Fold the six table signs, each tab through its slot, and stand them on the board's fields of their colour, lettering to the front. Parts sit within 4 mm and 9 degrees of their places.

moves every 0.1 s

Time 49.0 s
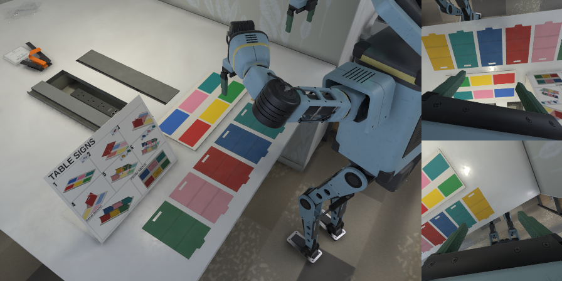C550 R586708568500600500578500562110e661661587 L522716489499600501421500438110e539663414

hold
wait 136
B499503502
B498507506
B497511510
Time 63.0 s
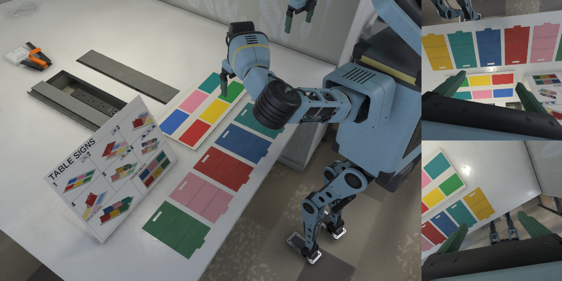C550 R585708566500600500577500563110e659661586 L521715486499600500422500437110e539663412

B497515513
B496519516
B494522519
B493525523
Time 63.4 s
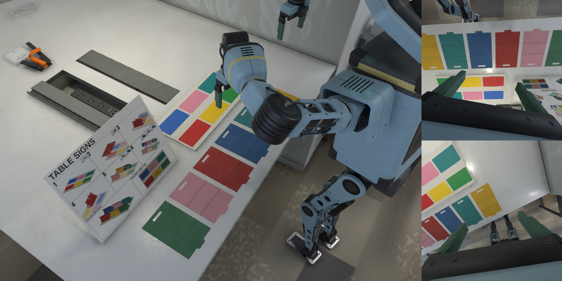C550 R575708555500600500574500567110e650661579 L516716472499600500425500433110e538663400

B493528525
B492531527
B491533529
B491535531
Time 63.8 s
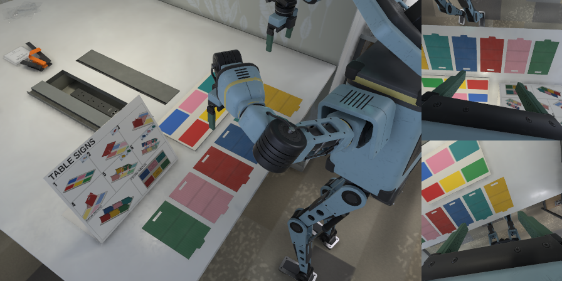C550 R561708536500600500568500573110e634661568 L509716449499600500431500427110e538663379

B491537532
B490538533
B490538534
B490537533
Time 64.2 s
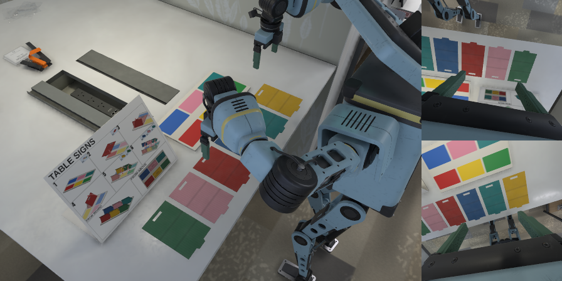C550 R546708512500600500560500580110e616661551 L504716420499600501439500421110e539663354

B490537533
B490536532
B491535531
B491533529
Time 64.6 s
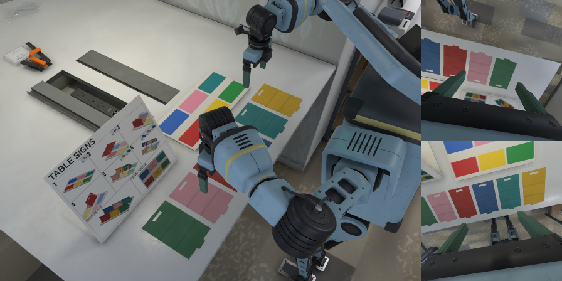C550 R535708488500600500552500585110e601661533 L502716392499600500447500415110e543663330

B492531527
B493528525
B494526522
B494522519
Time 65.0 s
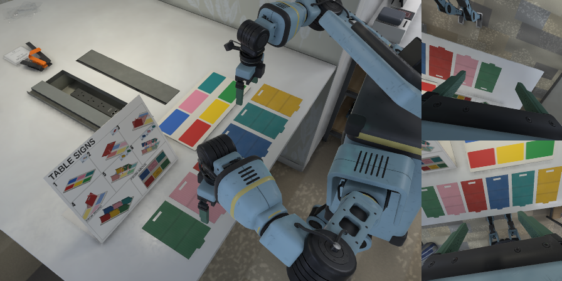C550 R528708469500600500546500589110e590661519 L502716371499600500453500412110e547663311

B495519516
B496515513
B497511510
B499506506
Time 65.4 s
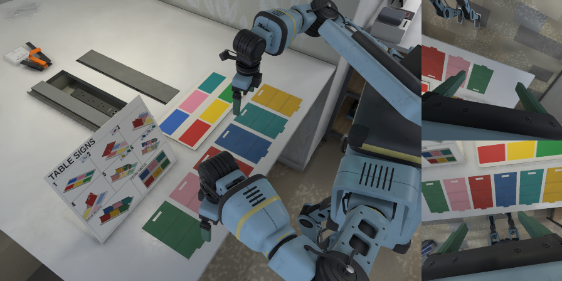C550 R525708460500600500543500590110e584661510 L502716361499600500456500410110e551663301

hold
hold
hold
hold
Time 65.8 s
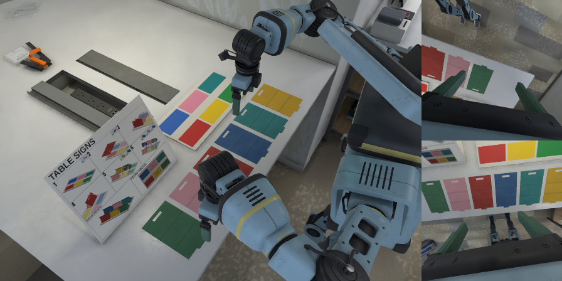C550 R525708460500600500543500590110e584661510 L502715361499600500457500410110e551663301

hold
hold
hold
hold
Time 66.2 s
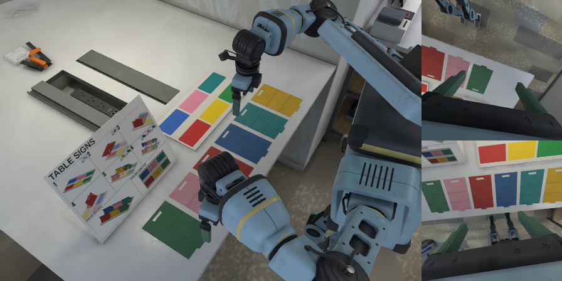C550 R525708460500600500543500590110e584661510 L502716361499600500457500410110e551663300

hold
hold
hold
hold
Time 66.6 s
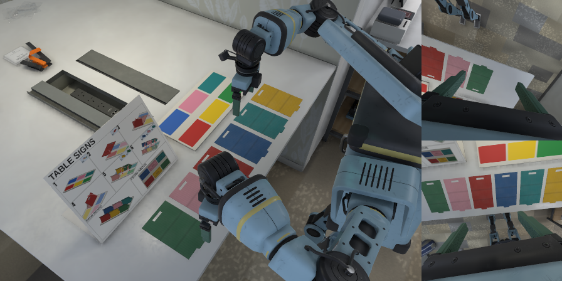C550 R525708460500600500543500590110e584661510 L502716361499600500457500410110e551663300

hold
hold
hold
hold
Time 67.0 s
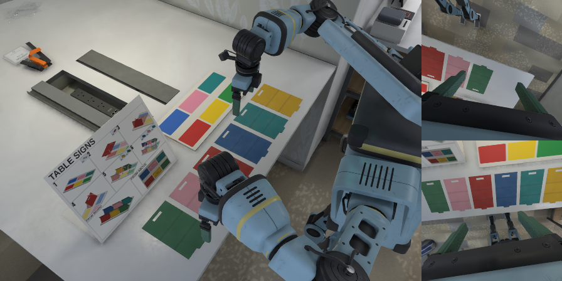C550 R525708460500600500543500590110e584661510 L502716361499600500457500410110e551663300

hold
hold
hold
hold
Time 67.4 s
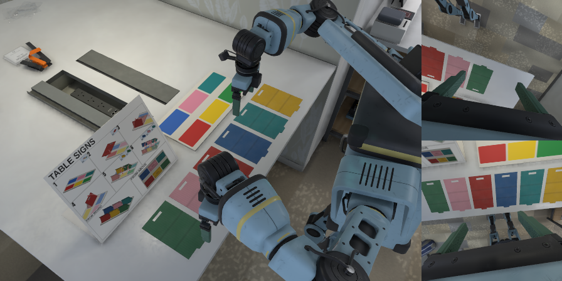C550 R525708460500600500543500590110e584661510 L502716361499600500457500410110e551663300

hold
hold
hold
hold
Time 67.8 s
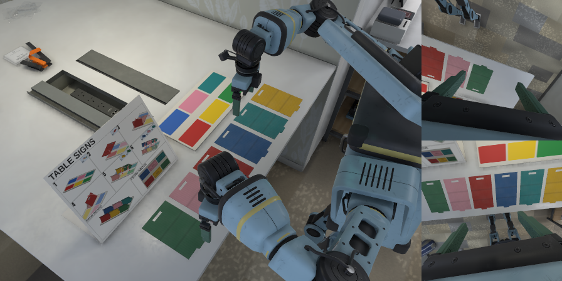C550 R525708460500600500543500590110e584661510 L502716361499600500457500410110e551663300

hold
hold
hold
hold
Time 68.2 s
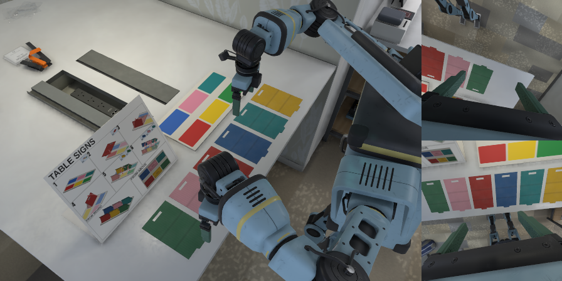C550 R525708460500600500543500590110e584661510 L502716361499600500457500410110e551663300

hold
hold
hold
hold
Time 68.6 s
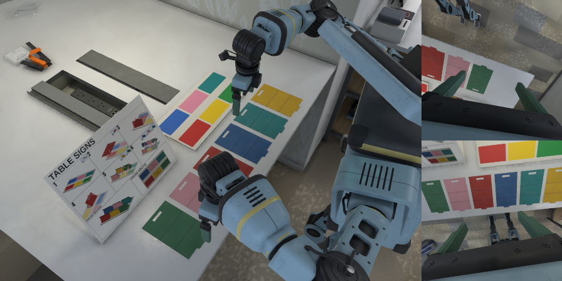C550 R525708460500600500543500590110e584661510 L502716361499600500457500410110e551663300

hold
hold
hold
hold
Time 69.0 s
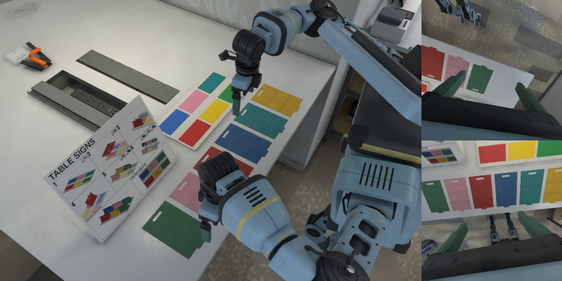C550 R525708460500600500543500590110e584661510 L502716361499600500457500410110e551663300

hold
hold
hold
hold
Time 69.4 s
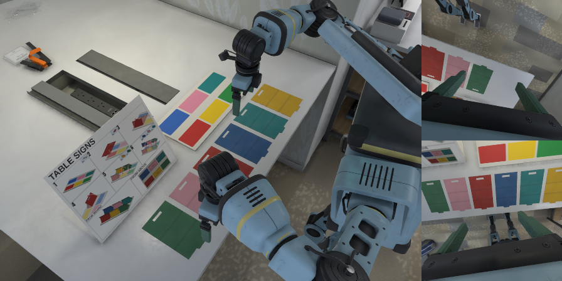C550 R525708460500600500543500590110e584661510 L502716361499600500457500410110e551663300

hold
hold
hold
hold
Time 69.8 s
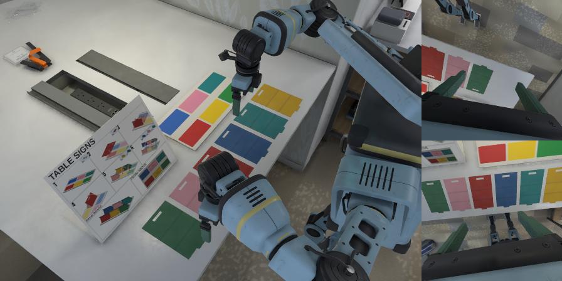C550 R525708460500600500543500590110e584661510 L502716361499600500457500410110e551663300

hold
hold
hold
hold
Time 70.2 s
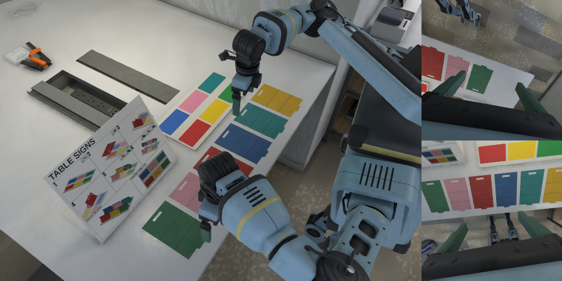C550 R525708460500600500543500590110e584661510 L502716361499600500457500410110e551663300

hold
hold
hold
hold
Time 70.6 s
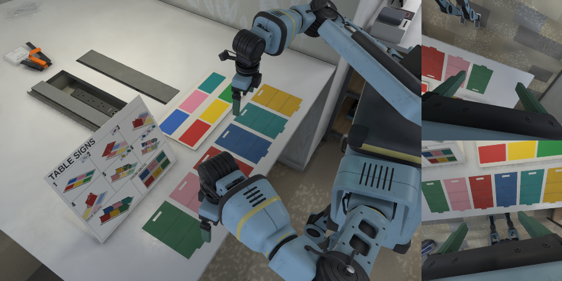C550 R525708460500600500543500590110e584661510 L502716361499600500457500410110e551663300

hold
hold
hold
hold
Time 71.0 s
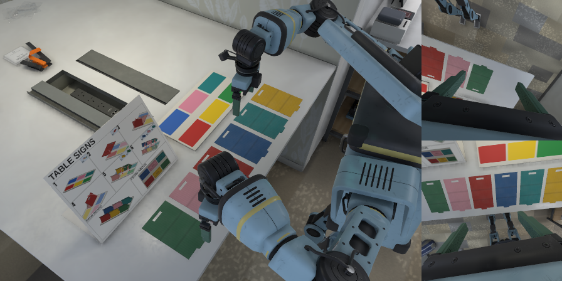C550 R525708460500600500543500590110e584661510 L502716361499600500457500410110e551663300

hold
hold
hold
hold
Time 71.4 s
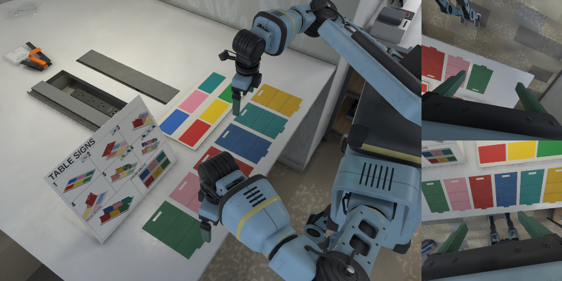C550 R525708460500600500543500590110e584661510 L502716361499600500457500410110e551663300

hold
hold
hold
hold
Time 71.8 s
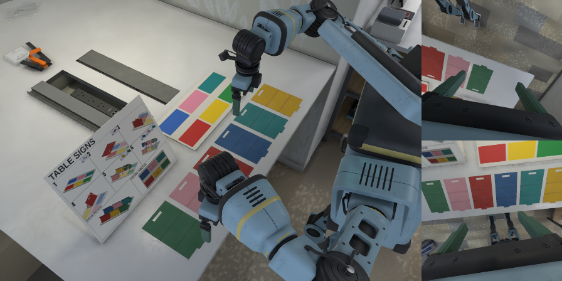C550 R525708460500600500543500590110e584661510 L502716361499600500457500410110e551663300

hold
hold
hold
hold
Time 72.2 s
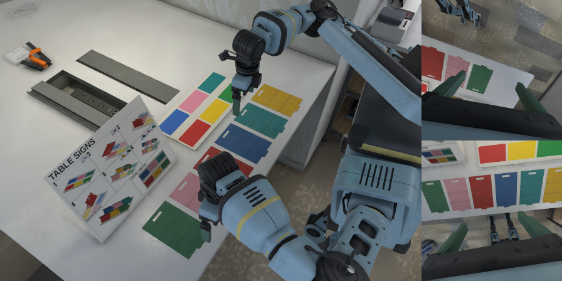C550 R525708460500600500543500590110e584661510 L502716361499600500457500410110e551663300

hold
hold
hold
hold
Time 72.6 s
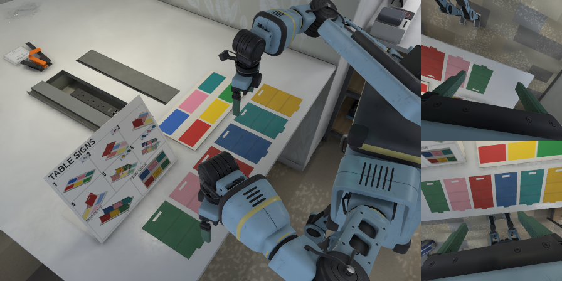C550 R525708460500600500543500590110e584661510 L502716361499600500457500410110e551663300

hold
hold
hold
hold
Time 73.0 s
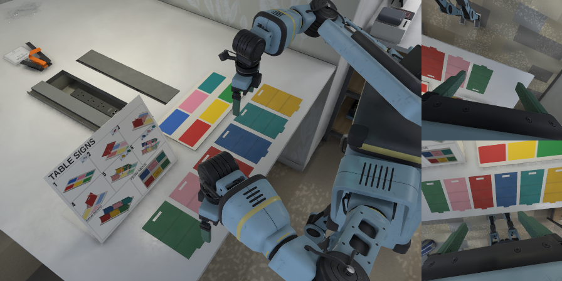C550 R525708460500600500543500590110e584661510 L502716361499600500457500410110e551663300

hold
hold
hold
hold
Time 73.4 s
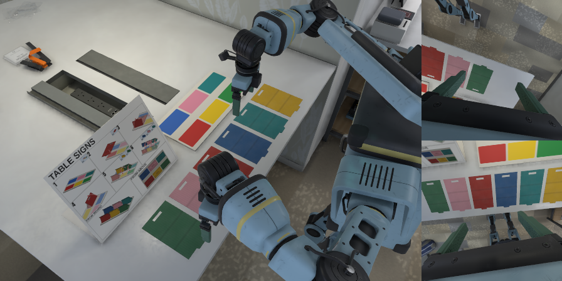C550 R525708460500600500543500590110e584661510 L502716361499600500457500410110e551663300

hold
hold
hold
hold
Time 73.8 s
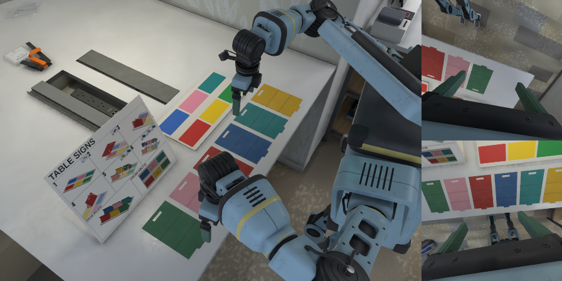C550 R525708460500600500543500590110e584661510 L502716361499600500457500410110e551663300

hold
hold
hold
hold
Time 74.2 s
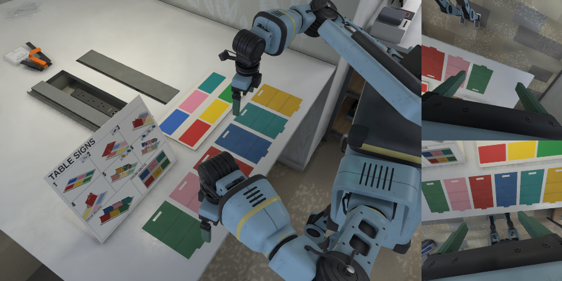C550 R525708460500600500543500590110e584661510 L502716361499600500457500410110e551663300

hold
hold
hold
hold
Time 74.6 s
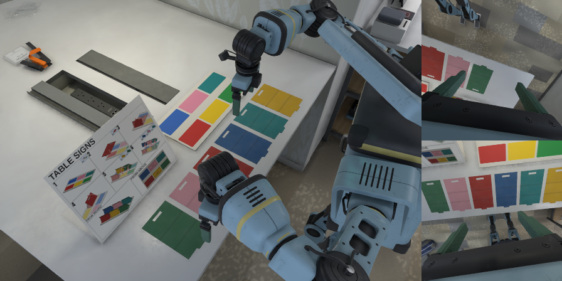C550 R525708460500600500543500590110e584661510 L502716361499600500457500410110e551663300

hold
hold
hold
hold
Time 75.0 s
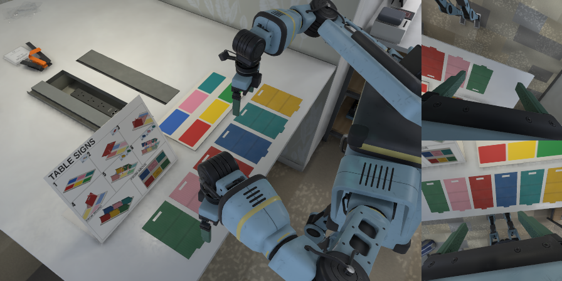C550 R525708460500600500543500590110e584661510 L502716361499600500457500410110e551663300

hold
hold
hold
hold
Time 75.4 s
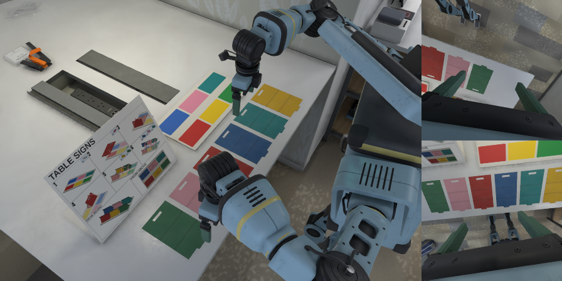C550 R525708460500600500543500590110e584661510 L502716361499600500457500410110e551663300

hold
hold
hold
hold
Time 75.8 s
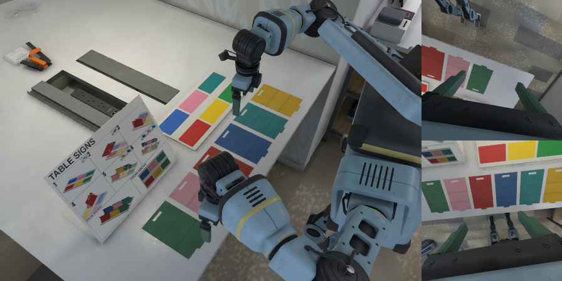C550 R525708460500600500543500590110e584661510 L502716361499600500457500410110e551663300

hold
hold
hold
hold
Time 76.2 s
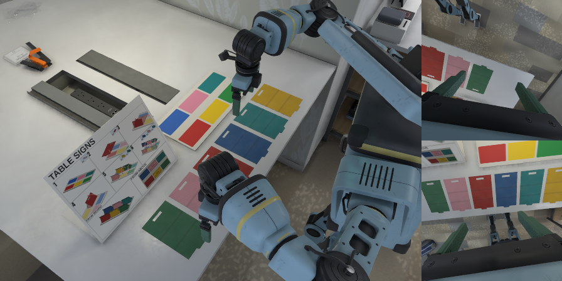C550 R525708460500600500543500590110e584661510 L502716361499600500457500410110e551663300

hold
hold
hold
hold
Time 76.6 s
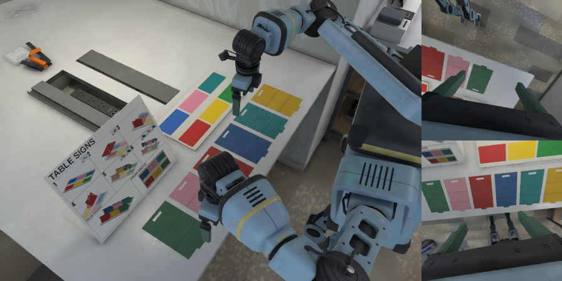C550 R525708460500600500543500590110e584661510 L502716361499600500457500410110e551663300

hold
hold
hold
hold
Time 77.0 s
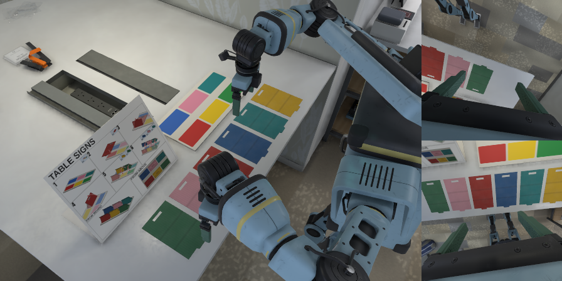C550 R525708460500600500543500590110e584661510 L502716361499600500457500410110e551663300

R501501500500499500460 L501502499500500500460
R505507503500496500460 L504514492501497498460
R509515506500492500460 L509527484501494495460
R513521509500489500460 L513538477502492493460
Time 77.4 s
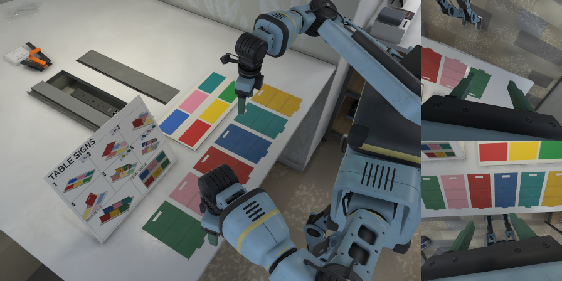C550 R528712461500600500535500594070e584662513 L505723356504600501462503408066e552669297

R515523509500487500467 L514542474502491492460
R514522508499488500500 L513539477502492492460
R512518507499490499500 L510532483501494494460e504581493
R510516508500491500500 L509530485501494495470e508571499
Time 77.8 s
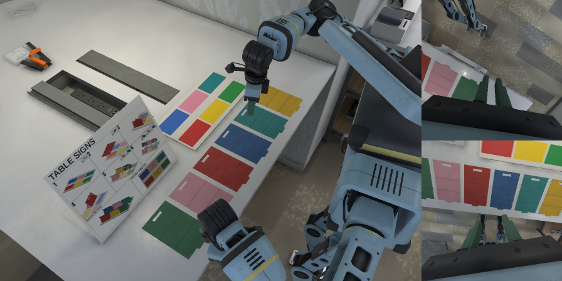C550 R533720465500600499520501598044e587667520 L509738348513599506472509404015e554700290

R512519509500489500500 L512536482501492494500e517552498
R516524509500487499500 L516545480501490492500e524544497
R517526510500486500500 L518545494501490491500
R516523510500486500500e510510516 L518539515502491492500
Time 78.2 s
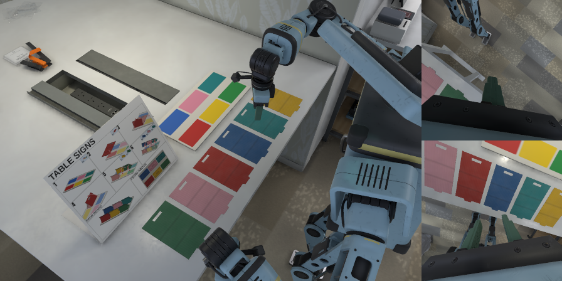C550 R540731469500600499499501600044e590673527 L516757343524596511488515402000e562720290

R515525511500487499500e509510514 L516530533502491492500
R514523510500488500500 L512516542502491493500
R514522509499488500500 L509508545502491493500e478503513
R514522509499488500500 L509506547502492493500e479523521
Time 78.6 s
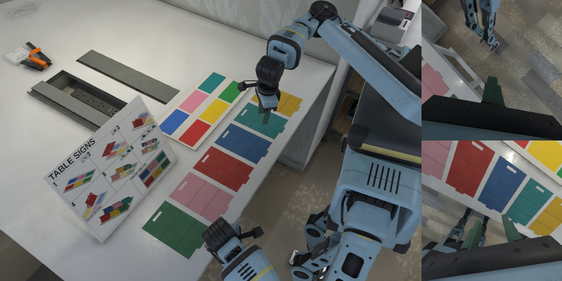C550 R547741473501600498480502598044e594677533 L522765361533593518503517402000e557721293

R514523509500488499500 L509506550502492493500e480535528
R515523510500487500500 L509505554502491492500e481538534
R516525511500486500500 L510505555502490492500e484537537
R516525511500486500500 L510505556503490492500
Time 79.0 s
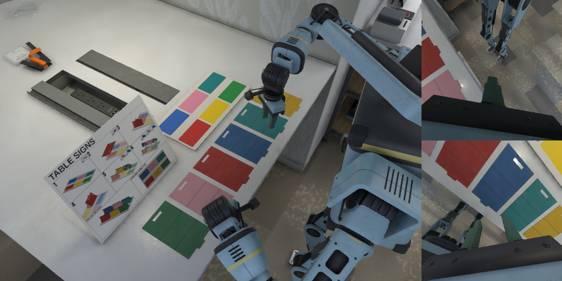C550 R553751477501600499461502592044e598683539 L526767384540588525519519404000e548736307

R517526511500486499500 L510506556503490492500
R517526510499486499500 L510507556503490492500
R516525510499486500500 L510506556503490492500e489520536
R516525511500486500500 L510506556503490492500
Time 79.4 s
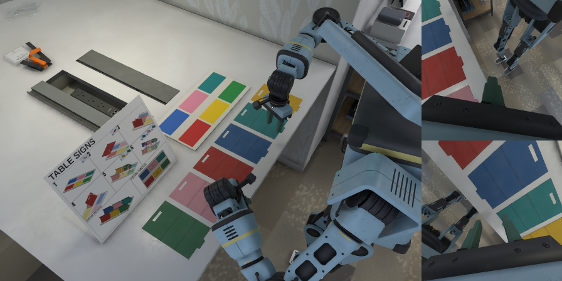C550 R561763482502600498442503581044e603690544 L530770409547581535536519408000e543748324

R516525511500486500500 L510505555502490492500
R516525511500486500500e513509508 L509505556502490492500
R517525510500486500500 L509506556503490492500
R517526511500486500500 L510506556503490492500
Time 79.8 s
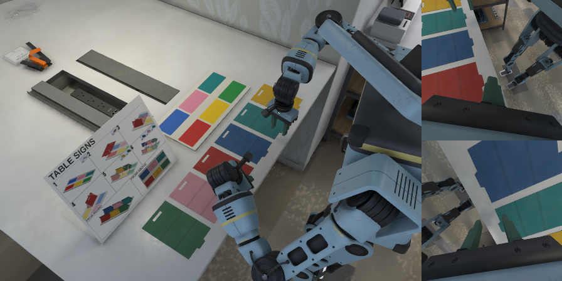C550 R567772486502600498428503569044e609694547 L534772430550575544549517414000e542755342

R516526510500487500500 L510507556503490492500
R513521509500489500500 L509506556503489492500
R510515507500491500500 L509506556503489492500
R506508504 L508506556503490492500
